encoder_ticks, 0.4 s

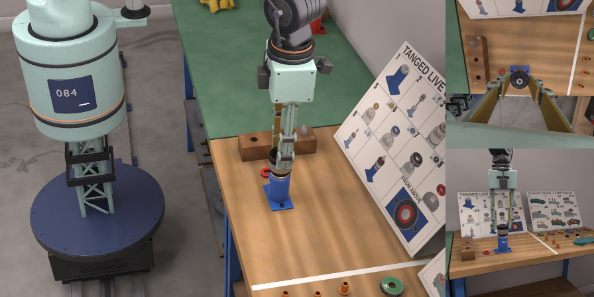R joints -36 40 99 0 41 133, 673 469 141, 0 0 -100, 99 -13 0, 53. Torso joints 159. Camera 1600 154 940, -76 15 -63, 19 98 0
1637,2505,3172,2048,2515,3567,53,159

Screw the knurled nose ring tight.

1637,2505,3172,2048,2516,3561,66,159
